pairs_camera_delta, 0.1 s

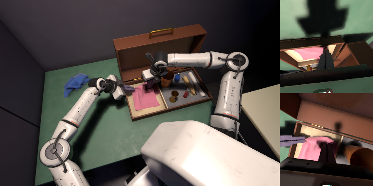R 58 -46 867, -14 39 91, 91 -30 27, 2. L -46 -22 849, 56 6 83, -46 -81 37, 3. Base. Camera 1584, -1 -53 -85

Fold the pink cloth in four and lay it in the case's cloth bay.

R: position x=-2 y=-4 z=+17 rotation rx=+1.6 ry=-0.4 rz=-0.3 grip=-2 | L: position x=-5 y=-5 z=+16 rotation rx=+0.1 ry=-0.3 rz=-0.3 grip=-3 | base forward=+0 left=+0 turn_left=+0.0
